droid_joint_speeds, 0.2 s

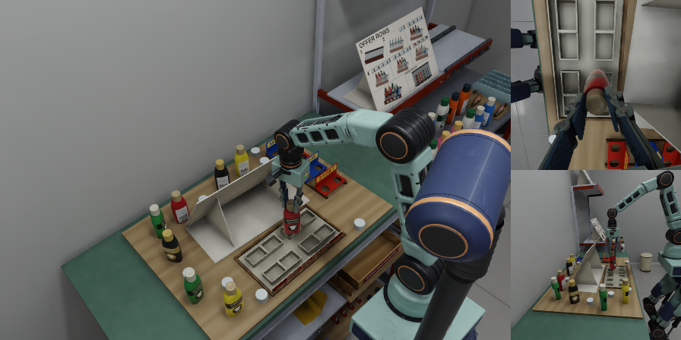R joints -1 14 4 110 -2 56 -101, 460 32 192, 0 -1 -100, 96 29 0, 29. Torso joints 374. Base. Camera -199 662 1239, 57 -43 -70, -65 -76 -6

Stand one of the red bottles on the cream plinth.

[-0.17, 0.14, 0.19, -0.21, -0.07, 0.06, -0.86, 1.00, 0.001, 0.000, 0.000, 0.00]
